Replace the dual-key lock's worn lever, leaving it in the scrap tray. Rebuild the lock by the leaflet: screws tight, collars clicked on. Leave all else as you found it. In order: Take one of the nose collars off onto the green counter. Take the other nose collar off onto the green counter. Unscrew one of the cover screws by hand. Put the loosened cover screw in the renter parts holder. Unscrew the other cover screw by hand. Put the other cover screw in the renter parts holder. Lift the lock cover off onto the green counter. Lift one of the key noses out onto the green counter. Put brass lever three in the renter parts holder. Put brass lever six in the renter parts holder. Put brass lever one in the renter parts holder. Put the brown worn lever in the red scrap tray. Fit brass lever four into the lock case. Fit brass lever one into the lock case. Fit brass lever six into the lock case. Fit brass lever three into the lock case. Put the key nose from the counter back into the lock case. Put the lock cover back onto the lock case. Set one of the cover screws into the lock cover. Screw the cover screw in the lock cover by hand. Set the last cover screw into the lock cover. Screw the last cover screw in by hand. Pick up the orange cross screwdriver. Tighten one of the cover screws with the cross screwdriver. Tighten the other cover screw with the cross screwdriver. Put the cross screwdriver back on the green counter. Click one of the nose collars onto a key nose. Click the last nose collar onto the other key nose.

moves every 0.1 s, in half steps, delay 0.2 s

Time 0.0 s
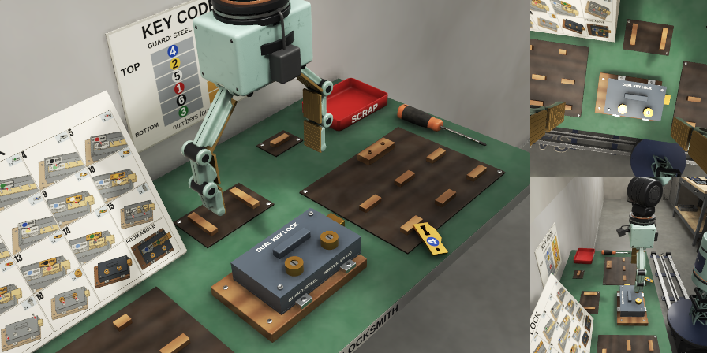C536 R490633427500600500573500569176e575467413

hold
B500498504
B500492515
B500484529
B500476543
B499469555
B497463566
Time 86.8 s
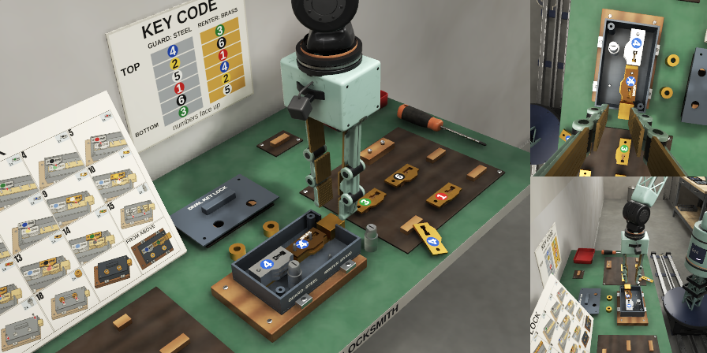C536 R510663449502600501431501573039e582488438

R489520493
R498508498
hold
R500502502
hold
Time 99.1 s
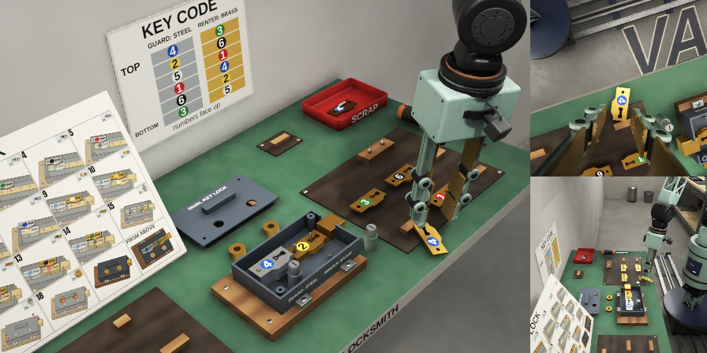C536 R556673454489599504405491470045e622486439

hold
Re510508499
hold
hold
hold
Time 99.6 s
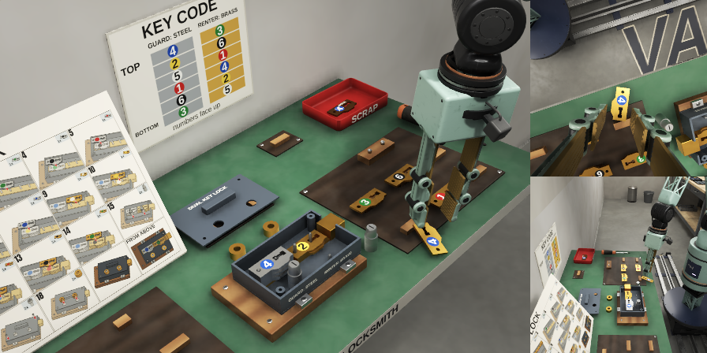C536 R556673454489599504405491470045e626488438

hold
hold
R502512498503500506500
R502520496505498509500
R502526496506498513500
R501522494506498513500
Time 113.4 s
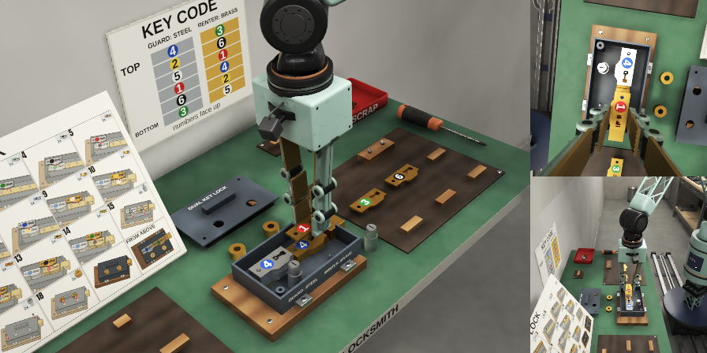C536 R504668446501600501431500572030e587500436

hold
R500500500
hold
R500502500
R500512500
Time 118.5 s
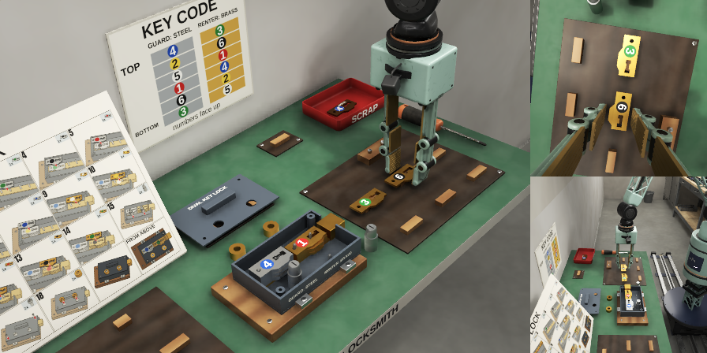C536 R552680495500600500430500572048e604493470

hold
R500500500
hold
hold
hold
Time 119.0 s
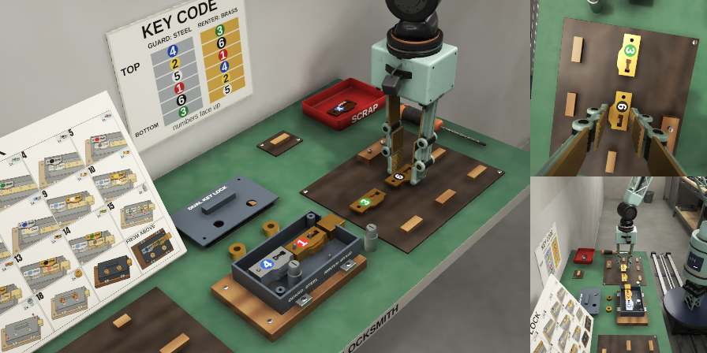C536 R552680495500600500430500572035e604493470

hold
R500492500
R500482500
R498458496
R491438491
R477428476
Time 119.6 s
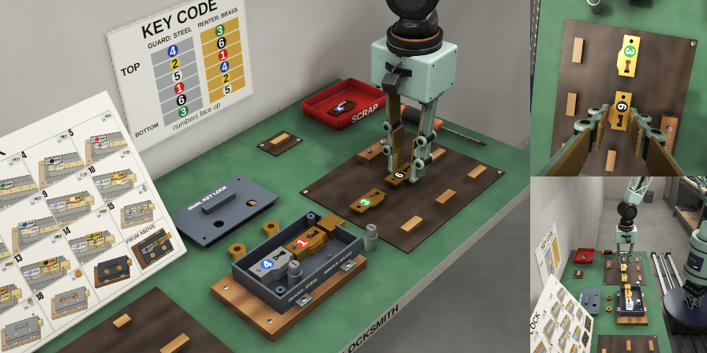C536 R552678495500600500430500572035e607491469

R461438460
R443460440
R431480427
R427496422
R427500422
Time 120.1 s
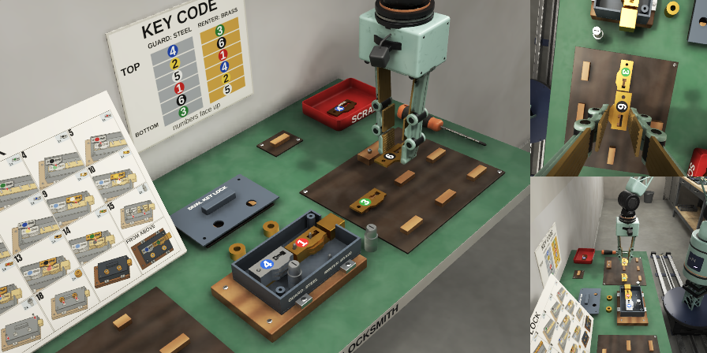C536 R542663485500600501431500572035e608486457

R425502422
R424500420
R427500422
R427502422
R427506422
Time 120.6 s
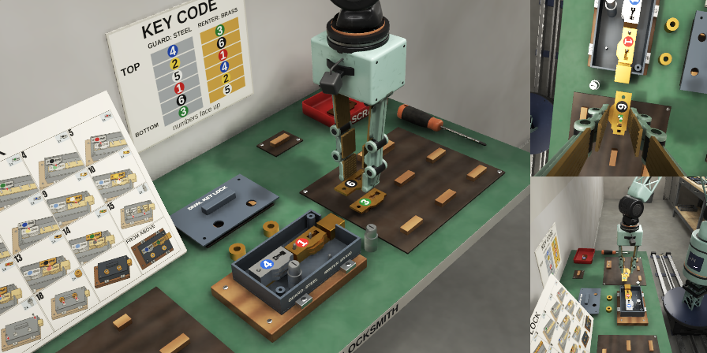C536 R523663465502600501430500572035e598491445

R429512426498502502500
R445522444
R464528464
R482524484
R496512496
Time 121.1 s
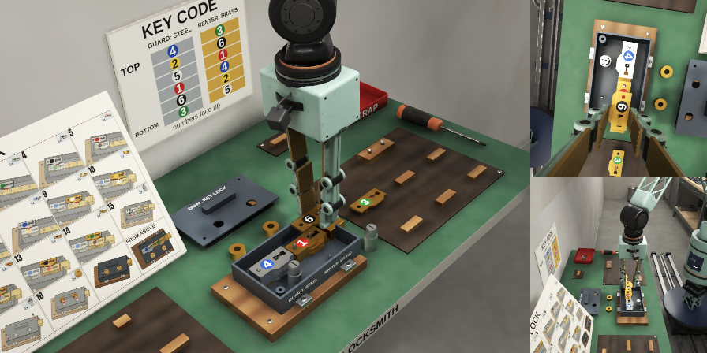C536 R506666447502600502431500572035e587499436

R502506502
hold
hold
hold
R500502500
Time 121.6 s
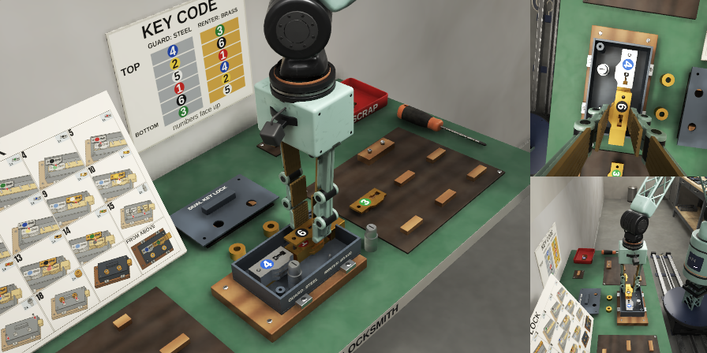C536 R505668446500600500431500573035e587500436

R500506502500498500500
R500512502
R500516500
R500518500
R500516500
hold
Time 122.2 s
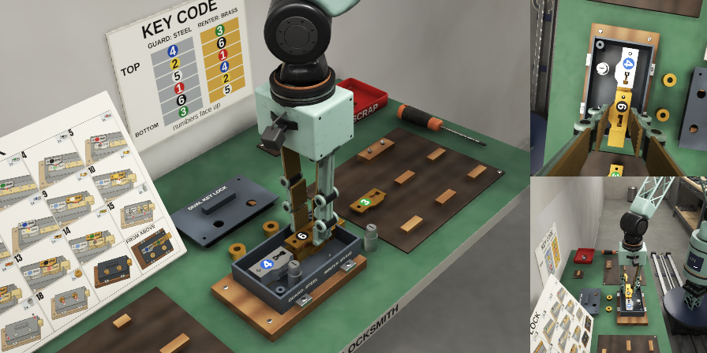C536 R505671446501600500431500572035e585502437

hold
R500500500
hold
R500500500500500500510
R500500500500500500506
hold
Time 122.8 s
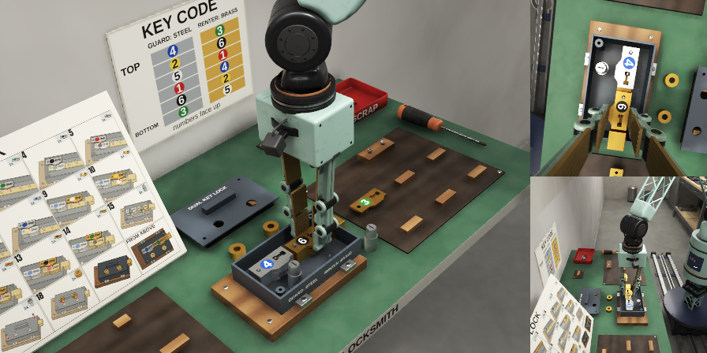C536 R505673446500600500431500572035e585502437

hold
R500498500
R500484500
R500466502
R509454511
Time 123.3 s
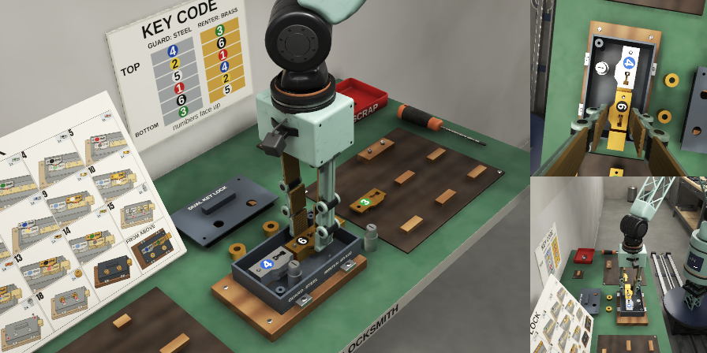C536 R505673446500600500431500572041e585502437

R521454524500500500504
R542466546
R558480564
R569492575
R569498577
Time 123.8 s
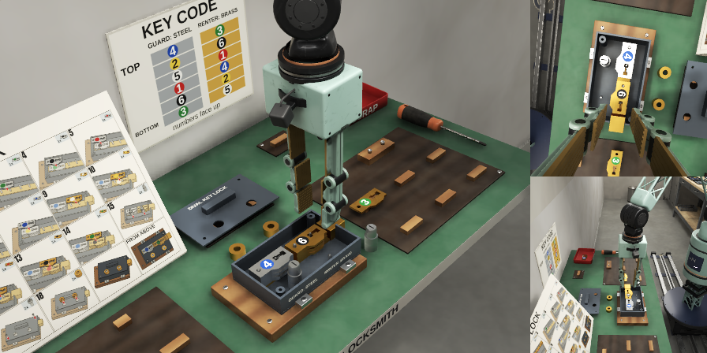C536 R509663451500600501430499572045e592495439

R569504575
R565514573
R556532562502502498500
R542552549
R528562529
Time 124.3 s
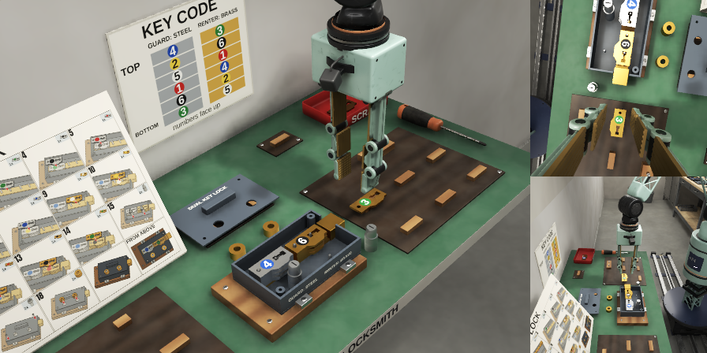C536 R528664473499600500431500572045e602489453

R514556513
R504536504
R500518502
hold
hold
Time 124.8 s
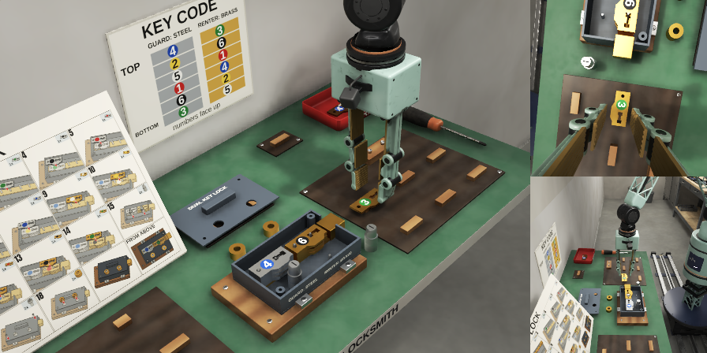C536 R533676478500600500431500572045e597494457

R500512500
R500524500
R500524500
R500512500
hold
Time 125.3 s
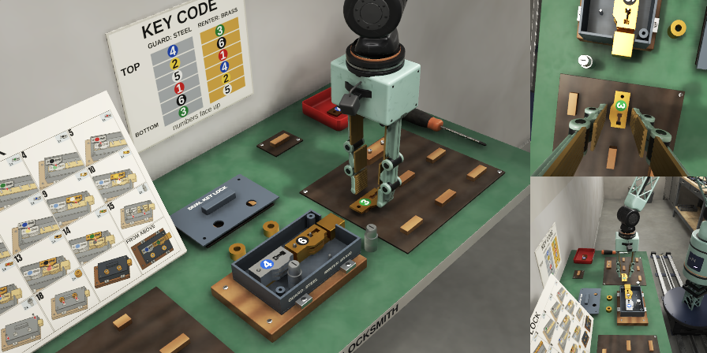C536 R533679478500600500431500572045e596496458

hold
R500500500500498500472
hold
R500500500500500500500
hold
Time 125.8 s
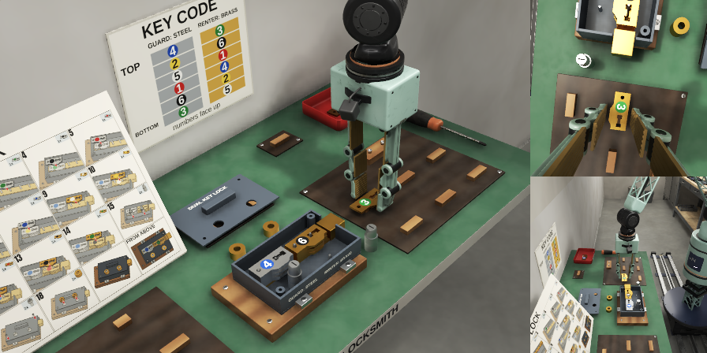C536 R533680478500600500431500572045e595497458

hold
hold
hold
R500492500
R500480500
R498458498
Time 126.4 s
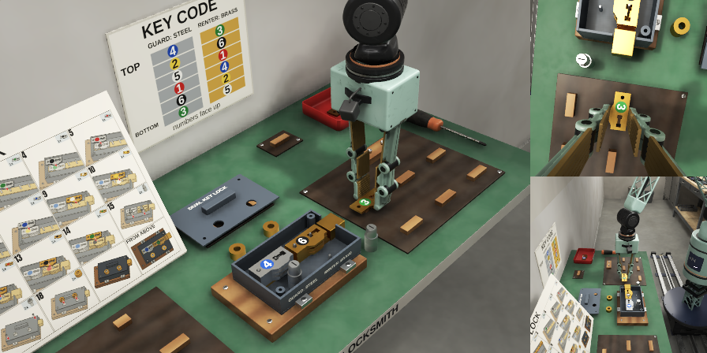C536 R533680478500600500431500572032e595497458

R493442493
R481432476
R465436460
R447458442
R436478431
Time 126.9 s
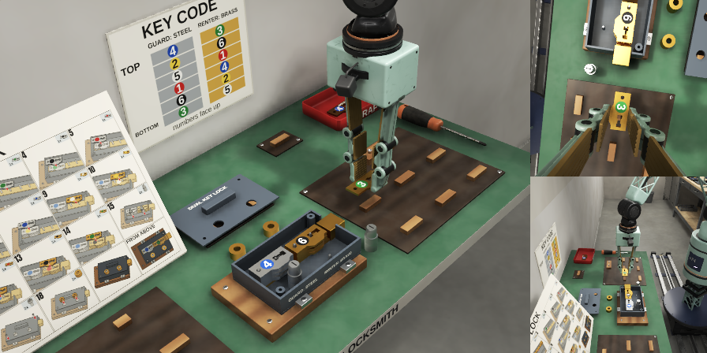C536 R529666474500600501431499572032e601490452

R429496426
R431500423
R431506423
R435512427
R449522445
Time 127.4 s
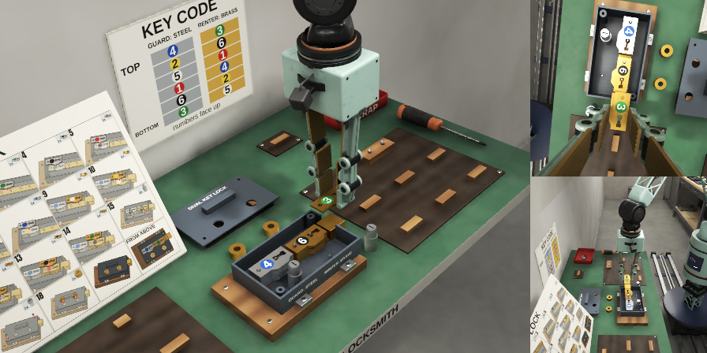C536 R512663455502600501431500572032e593495441

R470530465
R486524485
R497514494
hold
hold
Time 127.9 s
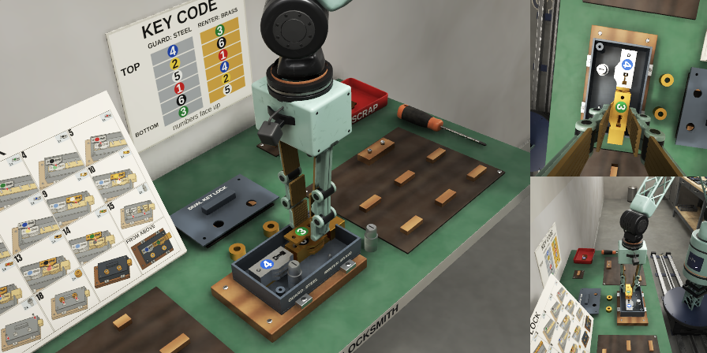C536 R504668446501600501431500572032e587500436

hold
hold
R500508500
R500514500
R498518500
R498514500
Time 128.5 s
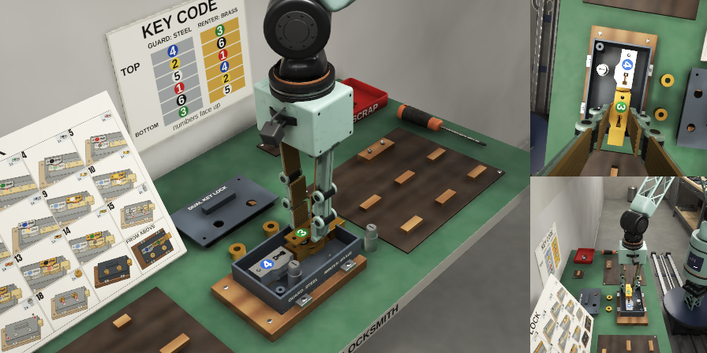C536 R504669446500600500431500572032e586501437

R500508502
R500504500
hold
hold
R500502500500502500510
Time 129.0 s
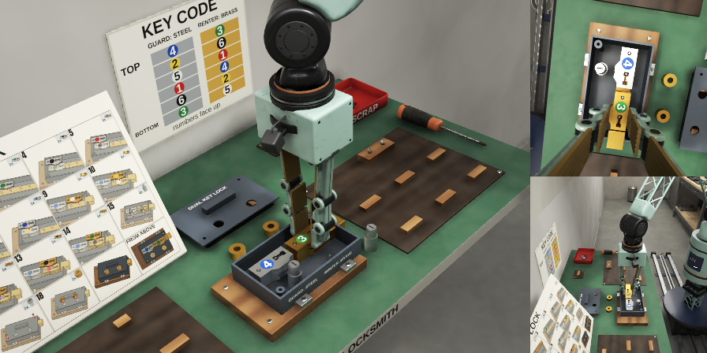C536 R504672446500600500431500572032e585502437

R500502500500502500505
hold
hold
R500496500
R500486500
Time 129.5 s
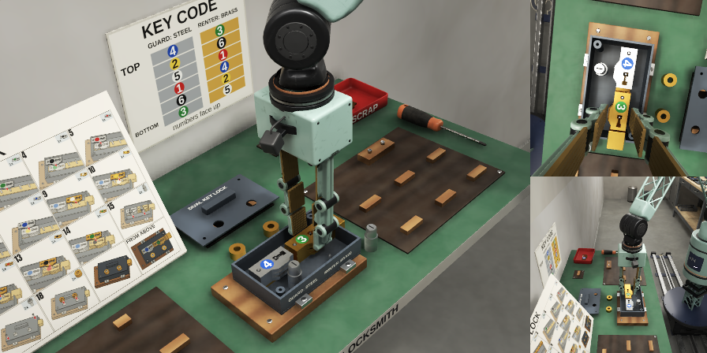C536 R504672446500600500431500573037e585502437

R502472500
R514460502
R531454506500500500490
R562464511
R584482514
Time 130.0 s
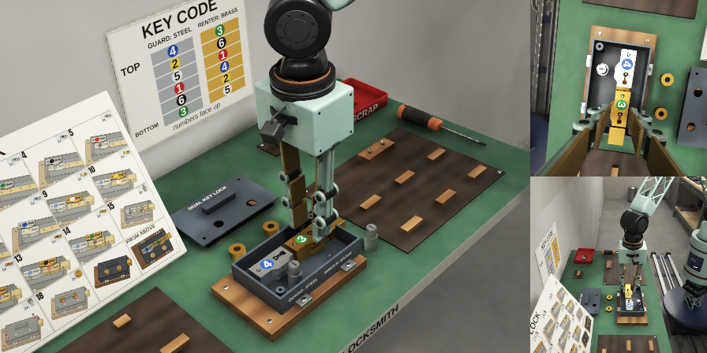C536 R505667446500600500431500573037e588499437

R595502517
R586518516
R562532511
R533540504
R512530503
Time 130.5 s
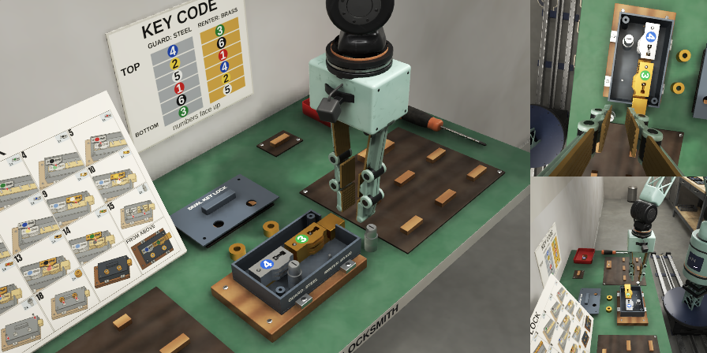C536 R527665450499600500431499573027e601488439

R504516502
hold
hold
hold
R500518500
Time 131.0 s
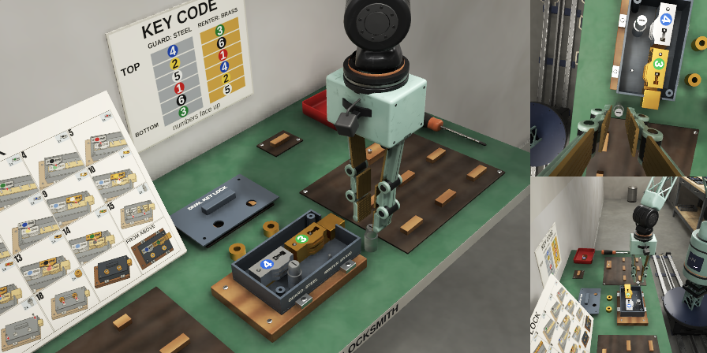C536 R530670451500600500431500573027e598490440

R500534500
R500532498
R500514498
R500504500
hold
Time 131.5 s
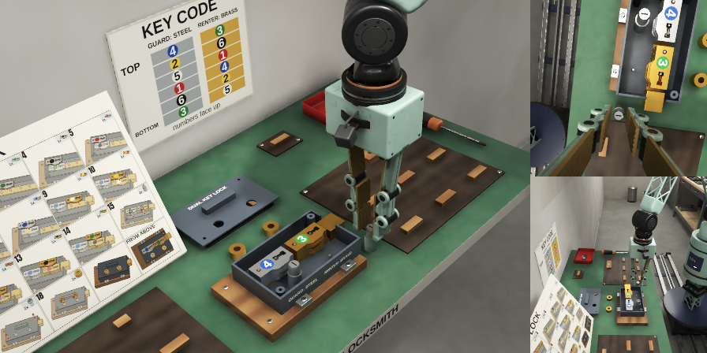C536 R530675451501600500431500573027e595493440

hold
R500498500500498500472
hold
R500500500500500500500
hold
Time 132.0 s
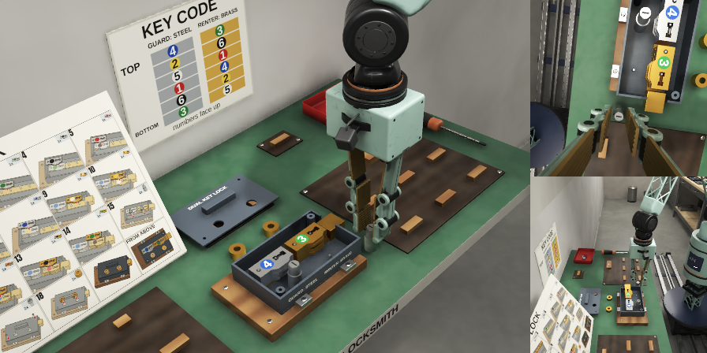C536 R530675451500600500431500572027e595493440

hold
hold
R500498500
R500486500
R500470500
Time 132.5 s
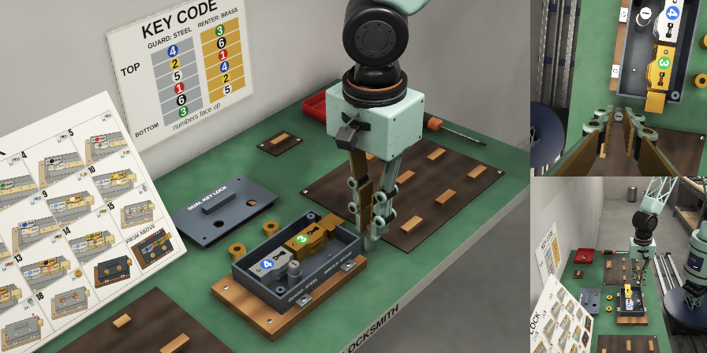C536 R530675451500600500431500572016e595493440

R500444500
R498428498
R487424489
R467438480
R437466461
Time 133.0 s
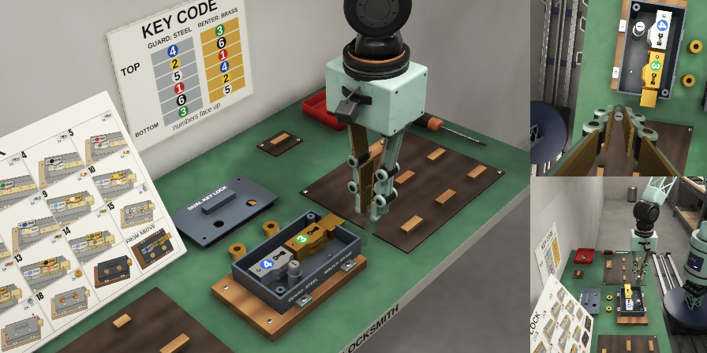C536 R529663450500600500431499572016e601487439

R417492447
R424524450
R450540466
R476540485
R493528495
